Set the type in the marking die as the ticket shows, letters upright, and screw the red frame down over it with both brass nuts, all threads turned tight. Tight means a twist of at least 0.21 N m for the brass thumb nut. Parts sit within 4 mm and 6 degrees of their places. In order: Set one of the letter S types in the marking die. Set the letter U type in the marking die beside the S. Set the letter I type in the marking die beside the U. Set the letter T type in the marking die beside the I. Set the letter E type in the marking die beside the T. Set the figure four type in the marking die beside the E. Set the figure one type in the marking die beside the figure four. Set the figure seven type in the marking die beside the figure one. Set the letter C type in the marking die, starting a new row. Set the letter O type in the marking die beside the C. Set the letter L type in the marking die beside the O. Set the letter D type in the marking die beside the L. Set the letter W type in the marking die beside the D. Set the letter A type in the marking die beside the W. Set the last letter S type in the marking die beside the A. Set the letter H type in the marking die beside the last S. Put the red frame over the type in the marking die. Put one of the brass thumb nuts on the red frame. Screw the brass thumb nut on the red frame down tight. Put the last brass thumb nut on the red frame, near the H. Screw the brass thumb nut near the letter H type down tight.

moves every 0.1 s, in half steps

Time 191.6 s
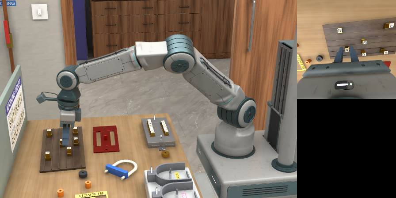C522 R427667559486599498481499598021e518590555

R500500500
hold
hold
hold
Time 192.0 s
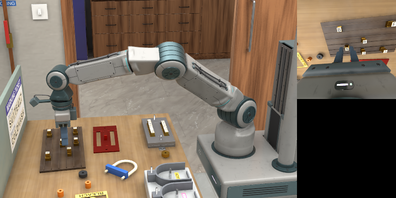C522 R427667559499600500481500598021e514593556

hold
hold
R510510502
R520520504
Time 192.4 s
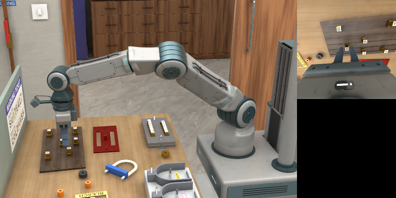C522 R428668559499600500481500598021e514593556

R522526504
R516528504
R508528502500500498500
R502524502
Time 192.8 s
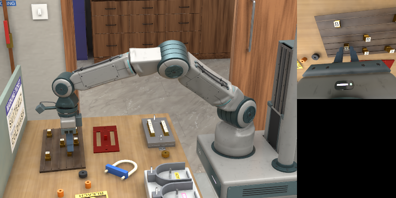C522 R431674560500600500481500598021e516592555

R500516500
hold
hold
hold
R500500502500500500479
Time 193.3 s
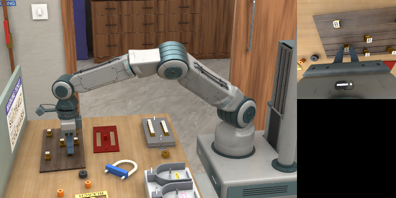C522 R431675560500600500481500598021e515593555

hold
hold
hold
R500496500e502504492
R500478500
